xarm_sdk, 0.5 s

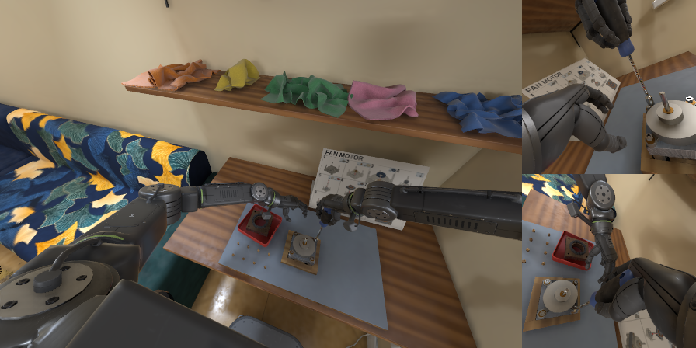R 477 -74 246, -6 -4 -100, 61 79 -7, 22, tips 14 21 104, 21 55 106, 6 55 105, -9 36 47, -18 35 43. L 518 13 142, -4 -43 -90, -51 79 -35, 49, tips 13 -8 104, 20 -70 106, 5 -70 105, -8 -34 55, -18 -33 50. Base. Camera 131 26 750, 66 23 -71, 33 -94 0
right.set_servo_cartesian([476.5, -74.1, 245.9, -176.0, -1.4, 142.5])
right.set_gripper_position(229)
right.move_thumb(13.9, 20.9, 104.1)
right.move_index(20.8, 55.2, 105.7)
right.move_middle(5.5, 55.2, 105.2)
right.move_ring(-8.5, 35.9, 47.2)
right.move_little(-18.1, 34.6, 43.0)
left.set_servo_cartesian([518.3, 12.9, 141.5, -158.9, -14.6, -152.5])
left.set_gripper_position(516)
left.move_thumb(12.6, -8.5, 104.5)
left.move_index(19.7, -69.9, 105.6)
left.move_middle(5.4, -70.1, 105.4)
left.move_ring(-8.1, -33.9, 55.5)
left.move_little(-18.0, -32.6, 50.0)
base.move(0.0, 0.0, 0.0)

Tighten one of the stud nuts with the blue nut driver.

right.set_servo_cartesian([478.5, -74.1, 247.7, -177.0, -1.7, 200.3])
right.set_gripper_position(71)
right.move_thumb(13.9, 30.9, 102.1)
right.move_index(19.1, 45.2, 103.1)
right.move_middle(5.5, 52.2, 104.2)
right.move_ring(-8.5, 35.7, 47.1)
right.move_little(-17.8, 34.6, 43.0)
left.set_servo_cartesian([518.1, 12.5, 141.5, -158.9, -14.6, -152.6])
left.set_gripper_position(523)
left.move_index(19.7, -70.0, 105.6)
left.move_middle(5.4, -70.2, 105.4)
left.move_ring(-8.1, -33.8, 55.2)
left.move_little(-17.9, -32.6, 50.1)
